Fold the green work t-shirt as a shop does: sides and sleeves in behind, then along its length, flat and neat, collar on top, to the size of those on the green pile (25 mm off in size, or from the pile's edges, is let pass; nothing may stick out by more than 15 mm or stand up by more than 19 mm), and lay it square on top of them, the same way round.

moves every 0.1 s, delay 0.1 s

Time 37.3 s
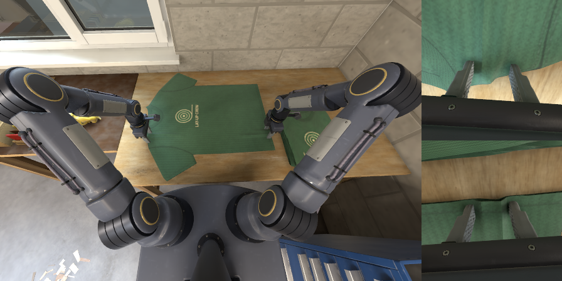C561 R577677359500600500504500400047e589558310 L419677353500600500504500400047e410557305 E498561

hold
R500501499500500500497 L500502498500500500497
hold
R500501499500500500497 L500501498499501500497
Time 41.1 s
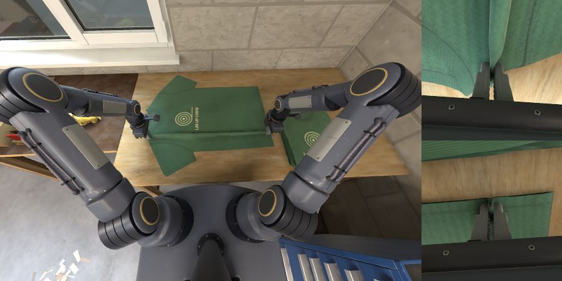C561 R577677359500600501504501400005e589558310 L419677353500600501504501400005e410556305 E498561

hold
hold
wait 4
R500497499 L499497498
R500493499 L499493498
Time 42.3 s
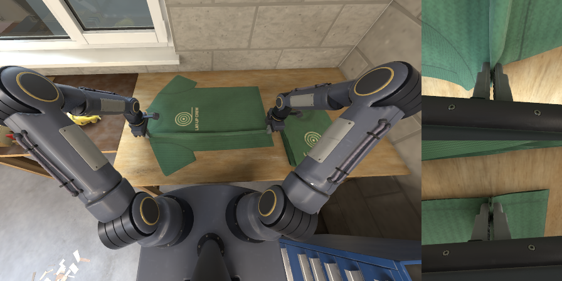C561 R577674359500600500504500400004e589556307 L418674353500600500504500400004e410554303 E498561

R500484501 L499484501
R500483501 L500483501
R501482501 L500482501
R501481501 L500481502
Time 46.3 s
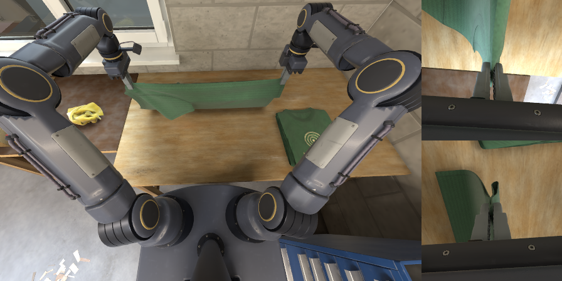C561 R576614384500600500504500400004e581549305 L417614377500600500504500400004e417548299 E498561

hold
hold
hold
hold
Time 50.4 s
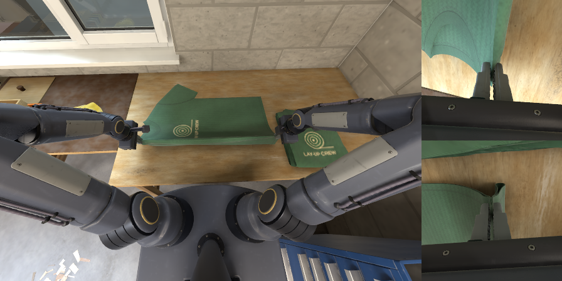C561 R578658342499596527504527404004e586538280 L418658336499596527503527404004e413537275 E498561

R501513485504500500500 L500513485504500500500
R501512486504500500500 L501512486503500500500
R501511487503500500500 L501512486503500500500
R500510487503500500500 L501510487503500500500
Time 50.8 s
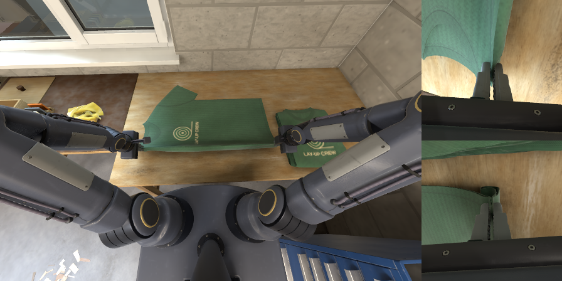C561 R578664336499595532504532405004e584538282 L419664330499595532504532405004e416537278 E498561

R500510487503500500500 L500509487503500501500
R501509487503500500500 L498509487503499501500
R502508487503501500500 L498508488503499501500
R502508487503501500500 L499508487503500501500
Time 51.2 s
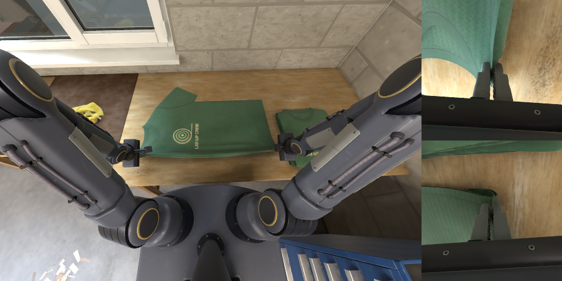C561 R578668331498593536504536407004e576538291 L419668325499593536503536407004e429537290 E498561

R501508488503500500500 L500508488503500500500
R501507490503500500500 L500508489503500500500
R501506490 L500507490
R501506491502500499500 L500506491502500500500
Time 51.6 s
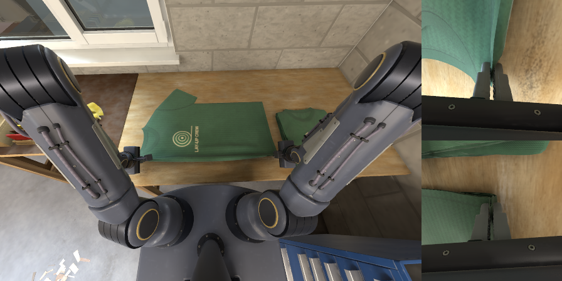C561 R578672326498591540504541409004e573541298 L419672319499591540504540409004e433542299 E498561

R501504493 L500503493502500500500
R500501496501500500500
hold
hold
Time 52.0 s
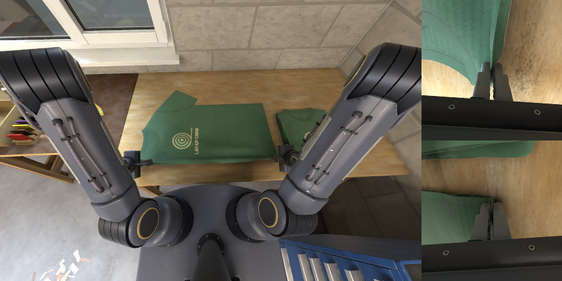C561 R579674323498591542504542409004e572543302 L419674317498591542503542409004e433545303 E498561

hold
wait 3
R500495503 L499495502499500500500
R500489507499500500500 L499490506
R500486508498500500500 L500486509498500500500
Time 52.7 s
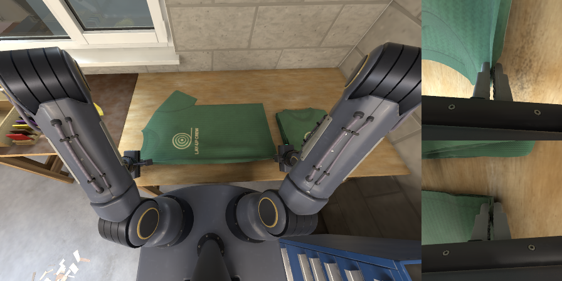C561 R579673324498591542504542409004e572542300 L419673317499591541503542409004e433543301 E498561

R500484509497500500500 L500484510498500500500
R498483512497500500500 L500482512498500500500
R499483512498500500500 L500483512498500500500
R500486511499500500500 L500486510498500499500
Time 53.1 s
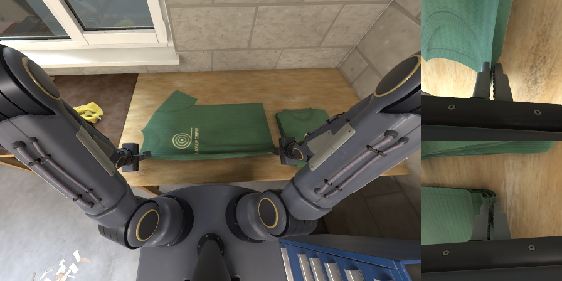C561 R578667328498592538504538408004e575537288 L419667322499592539503539408004e430536288 E498561

R501487509499501500500 L499488509499500500500
R501488508 L498490509499500500500
R500488509499500500500 L499489509499500500500
R499485513499499500500 L497483513499500500500
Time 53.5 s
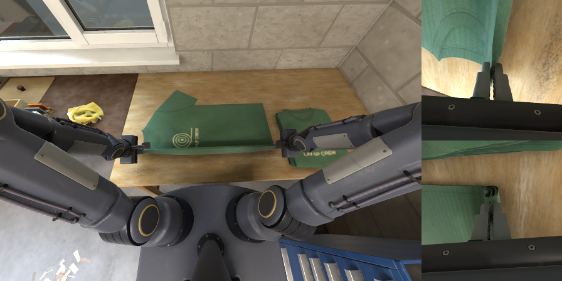C561 R579662332499593537503537407004e584537277 L419662326499593537503537407004e420535275 E498561

R499481517498499500500 L499481516498500500500
R499480518498500500500 L500480518498500500500
R498480519498500500500 L501480519498501500500
R499479519498500500500 L500479519498500500500
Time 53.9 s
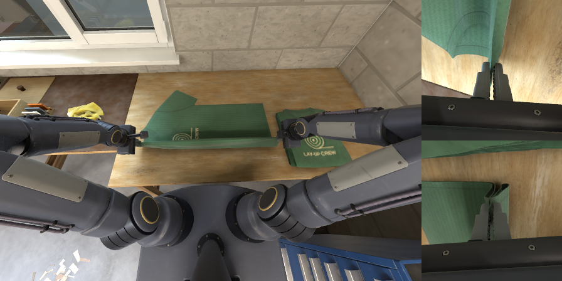C561 R578654340499594533503533406004e585537273 L418654334498594533504534406004e414535268 E498561

R499480519498500500500 L499480519498500500500
R499480518498500500500 L499480519
R499481517 L500481517498500499500
R500482516499500500500 L500482516
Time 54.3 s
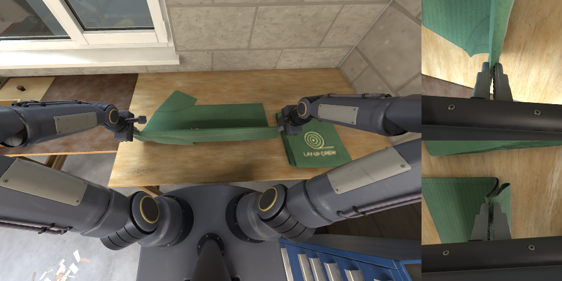C561 R578645348499595530503530405004e585536273 L418645342498595531503531405004e414535268 E498561

R500483515498500500500 L499483515498500500500
R500485514 L499484515
R499486513499500500500 L499486513499500500500
R499487512499500500500 L499488511499500500500
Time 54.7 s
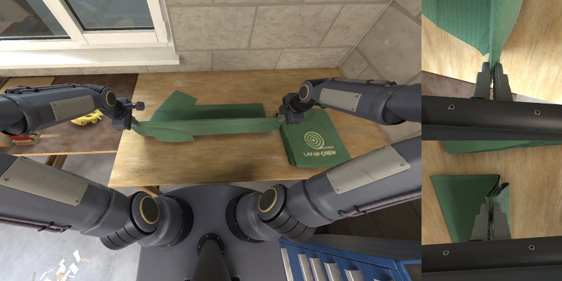C561 R578638355499596528503528404004e585537275 L418638349499596528504528404004e414536270 E498561

R500489509499500499500 L499490509499500500500
R500494505 L500493505
R500498501500500500500
hold
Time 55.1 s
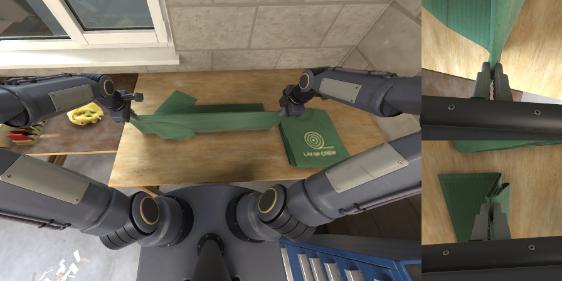C561 R577634359499597526504526404004e585538277 L418634353499597526504526404004e414536271 E498561

hold
hold
hold
hold
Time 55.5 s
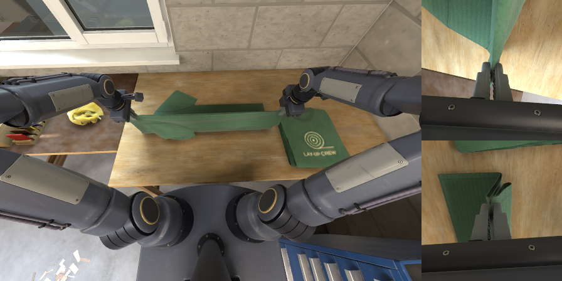C561 R577634360499597526504526404004e586538277 L418634353499596526504526404004e414536271 E498561

hold
hold
hold
hold
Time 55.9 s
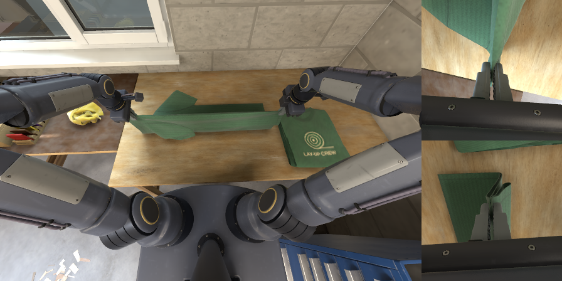C561 R577634360499597526504526403004e586538277 L418634353499596526504526404004e414536271 E498561

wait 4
R500496502 L499496502
R500492506 L499492506
R500489510 L499489510e496503505
R500487513 L499487513
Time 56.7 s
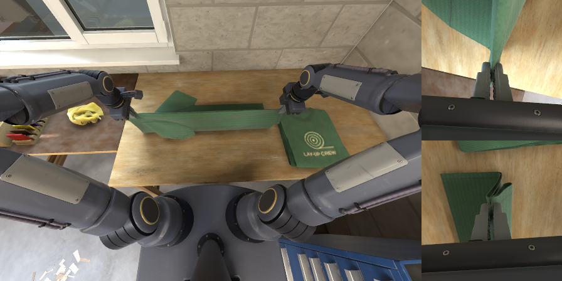C561 R577633361499597526504526403004e586538278 L418633355499597526504526404004e414536272 E498561

R499485515e504505508 L499486515
R499484516 L500484516
R500483517 L499483517
R499483518 L499483518
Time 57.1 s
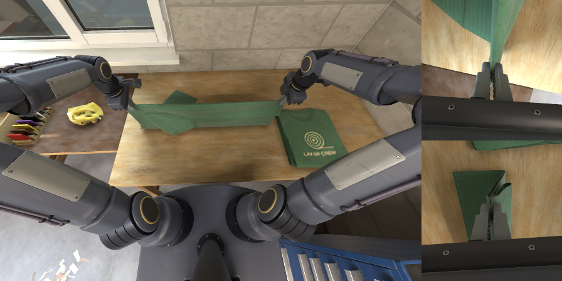C561 R577625369499597526504526403004e587539281 L417626362499597526504526404004e413538275 E498561

R499484518 L499483518
R500484517 L499484517
R500485516 L499485516
R499487515 L499488515
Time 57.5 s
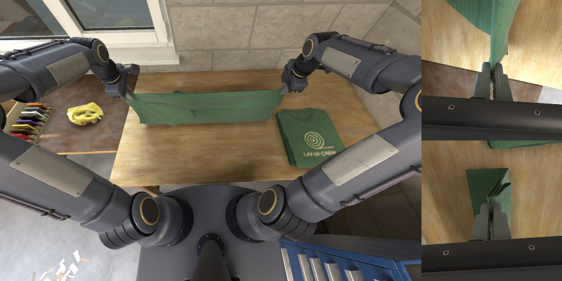C561 R577619377499597526504526403004e587541286 L417619371499597526504526404004e413539279 E498561

R499490512 L499490512
R500492508 L500492508
R500495503 L500495504
hold
